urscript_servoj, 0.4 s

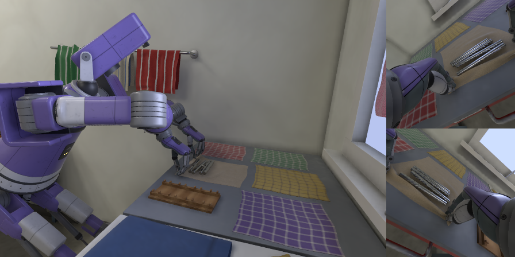R joints 133 7 -104 116 -124 95 -59, 457 71 795, 4 -1 -100, 99 -15 4, 0, tips 16 42 124, 22 53 126, 2 47 125, -12 47 121. L joints 67 75 -33 129 54 -66 41, 490 269 795, 3 -1 -100, -99 15 -3, 0, tips 14 -44 124, 21 -51 126, 3 -50 125, -13 -53 122. Torso joints 260. Base. Camera 593 -818 1157, -11 97 -21, 99 12 6
servoj([2.3288, 0.1135, -1.8132, 2.0274, -2.1586, 1.6559, -1.0356]) # right
rq_move(255) # right
set_thumb([0.016, 0.042, 0.124]) # right
set_index([0.022, 0.053, 0.126]) # right
set_middle([0.002, 0.047, 0.125]) # right
set_ring([-0.012, 0.047, 0.121]) # right
servoj([1.1708, 1.3064, -0.5786, 2.2539, 0.9459, -1.1575, 0.7242]) # left
rq_move(255) # left
set_thumb([0.014, -0.044, 0.124]) # left
set_index([0.021, -0.051, 0.126]) # left
set_middle([0.003, -0.050, 0.125]) # left
set_ring([-0.013, -0.053, 0.122]) # left
set_torso([0.260])
set_base([0.000, 0.000, 0.0000])

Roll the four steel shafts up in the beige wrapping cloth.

servoj([2.3259, 0.1131, -1.8162, 2.0259, -2.1599, 1.6537, -1.0356]) # right
rq_move(254) # right
set_thumb([0.018, 0.071, 0.111]) # right
set_index([0.020, 0.034, 0.118]) # right
set_middle([0.005, 0.038, 0.121]) # right
set_ring([-0.012, 0.047, 0.122]) # right
servoj([1.2150, 1.2938, -0.5670, 2.2582, 0.9855, -1.2197, 0.7082]) # left
rq_move(172) # left
set_thumb([0.015, -0.024, 0.124]) # left
set_index([0.021, -0.070, 0.125]) # left
set_middle([0.004, -0.070, 0.126]) # left
set_ring([-0.013, -0.071, 0.121]) # left
